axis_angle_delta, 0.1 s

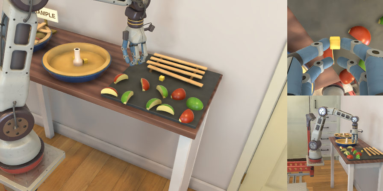R 744 -245 102, 0 -1 -100, -46 -89 1, 14, tips 19 -15 147, 18 15 147, -18 11 145, -18 -11 145. Base. Camera -177 -669 683, 75 30 -60, 42 -91 7

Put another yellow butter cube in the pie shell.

position: -1.2 5.4 0.8; rotation: 0.24 0.11 -0.96 1.0; gripper: 0.0; thumb: 0.0 0.3 -0.1; index: 0.0 -0.4 -0.2; middle: 0.0 0.0 0.0; ring: 0.0 0.0 0.0
base: 0.0 0.0 0.0
